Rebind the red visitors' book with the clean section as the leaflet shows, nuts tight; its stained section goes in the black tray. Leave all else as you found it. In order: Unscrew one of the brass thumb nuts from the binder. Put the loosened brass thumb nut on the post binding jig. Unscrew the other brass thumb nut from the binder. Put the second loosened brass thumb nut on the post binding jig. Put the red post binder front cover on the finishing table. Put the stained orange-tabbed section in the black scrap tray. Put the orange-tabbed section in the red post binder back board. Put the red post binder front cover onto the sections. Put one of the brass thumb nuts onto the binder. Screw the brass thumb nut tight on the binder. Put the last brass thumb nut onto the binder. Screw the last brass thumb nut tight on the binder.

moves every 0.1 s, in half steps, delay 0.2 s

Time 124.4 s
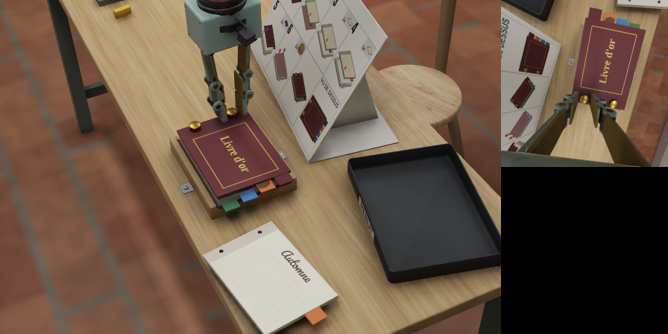C543 R474758575500600500412500452032e566600566

R500500500500580500500
R500500500500580500500
R500500500500578500500
R500500500500578500500
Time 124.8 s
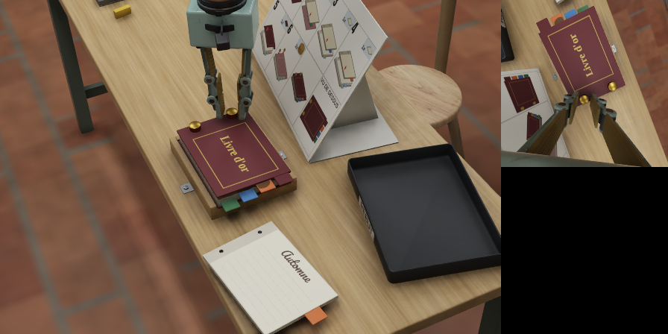C543 R474758575500600500402500520032e566600566

R500500500500570500500
R500500500500540500500
hold
hold
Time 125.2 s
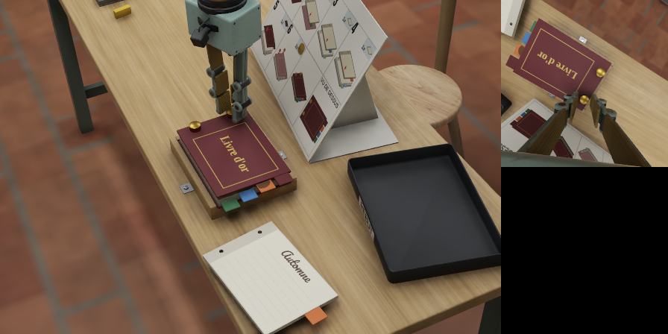C543 R474758575500600500425500567032e566600566

R500500500500498500478
hold
hold
hold
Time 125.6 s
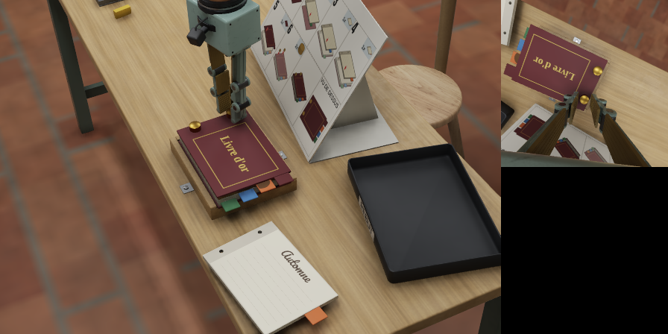C543 R474758575500600500433500574031e566600566

hold
R500500500500476500500
R500500500500442500500
R500500500500424500500
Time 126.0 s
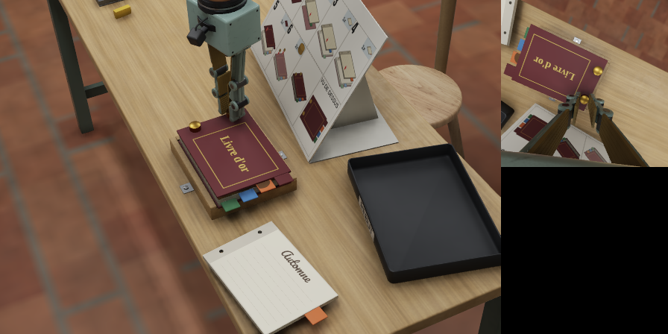C543 R474758575500600500431500573021e566600566

R500500500500420500500
R500500500500420500500
R500500500500420500500
R500500500500420500500
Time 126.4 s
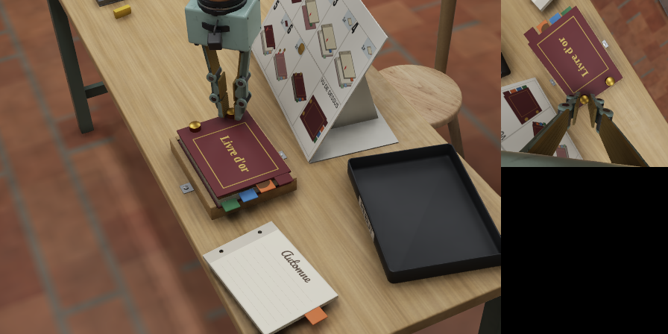C543 R474758575500600500403500523021e566600566

R500500500500420500500
R500500500500420500500
R500500500500420500500
R500500500500420502500
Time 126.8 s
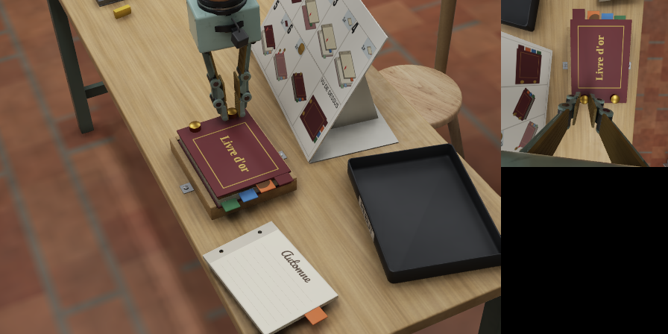C543 R474758575500600500407500463021e566600566

R500500500500420502500
R500500500500420500500
R500500500500420500500
R500500500500420500500
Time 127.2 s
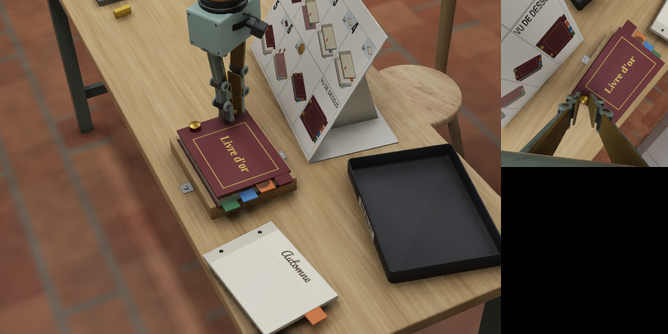C543 R474758575500600500446500416021e566599566

R500500500500420500500
R500500500500424500500
R500498500500450500500
R500496500
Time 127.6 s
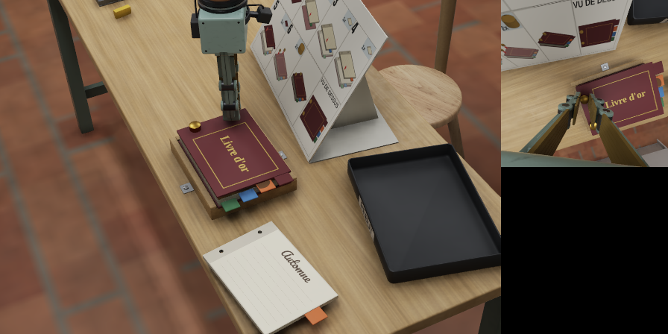C543 R474758575500600500505500400021e566599566

R500496500
hold
hold
R500482502500502500500
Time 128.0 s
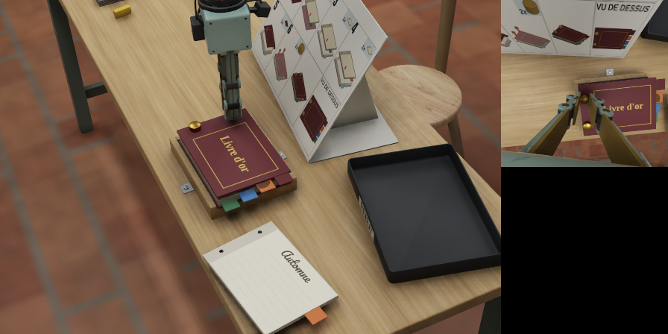C543 R474757575500600500520500402021e566599566

R501466504500506500500
R504464509500518500500
R507476515500534500500
R511488522500550498500
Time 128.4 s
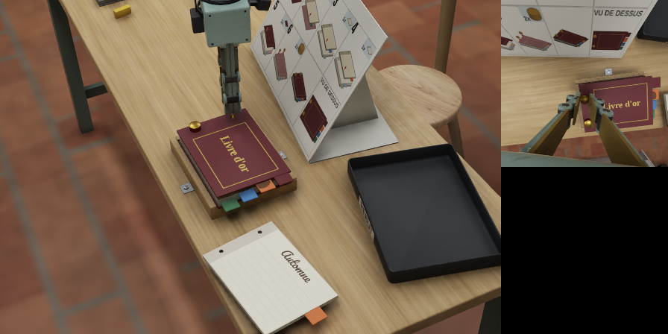C543 R474752576499600500516500401021e568597566

R512496528500560498500
R511502533500564498500
R513502532500566500500
R512500530502566500500
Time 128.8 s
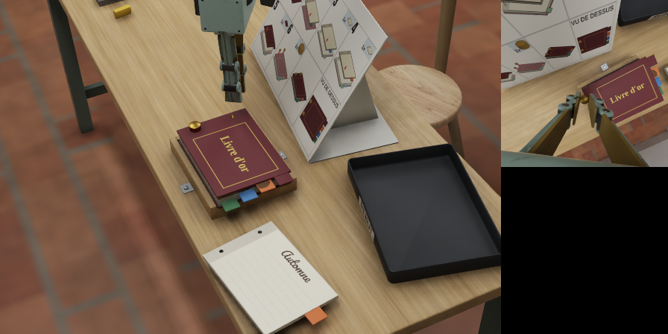C543 R476750581500600500476500403021e570595569

R512500530502566500500
R513500532502566500500
R515502532500566500500
R514508530500566500500
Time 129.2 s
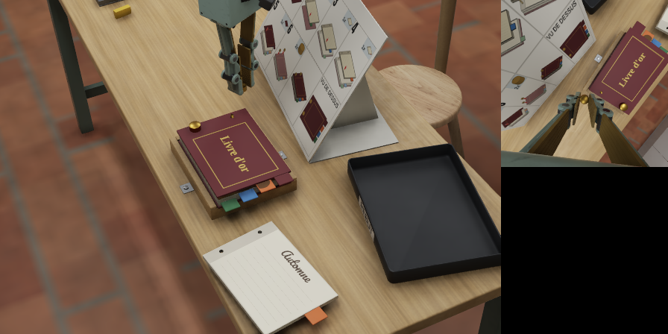C543 R479750588500600500431500427021e571594573

R512518530500564500500
R512532528502558500500
R509544525502550500500
R508562517500536500500
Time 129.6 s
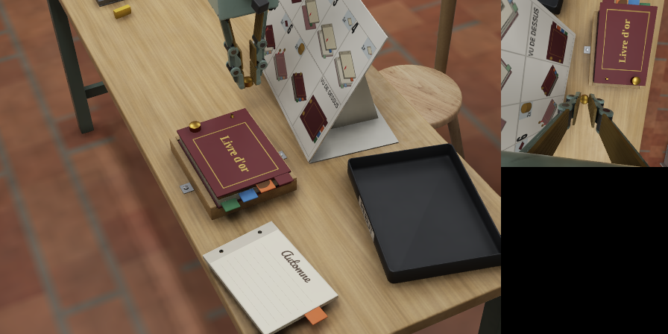C543 R482753595500600500405500469021e572594577

R504576509500522500500
R501568504
R502548502502502502500
R502528500
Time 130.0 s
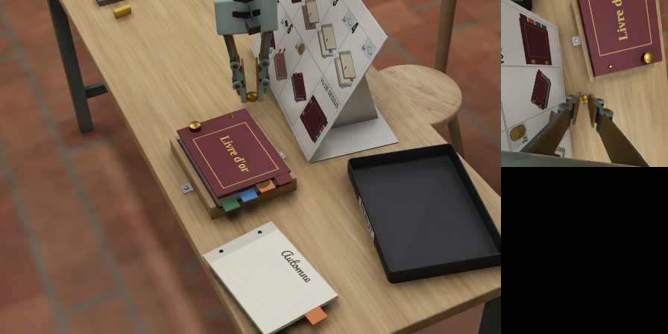C543 R483768598501600500400501493021e567601580

R500518498
R500510500
hold
hold
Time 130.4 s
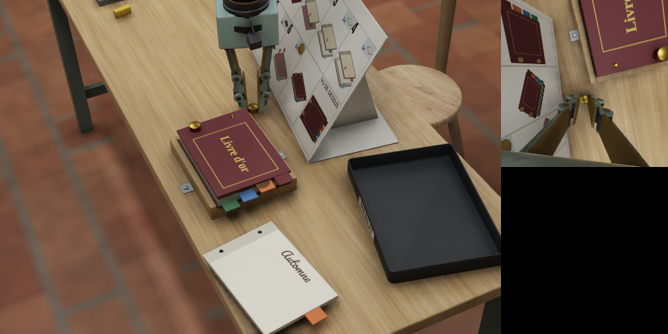C543 R483773598500600501400500493021e564605580

R500500500
R500500500502498500500
hold
R500500500500500500500
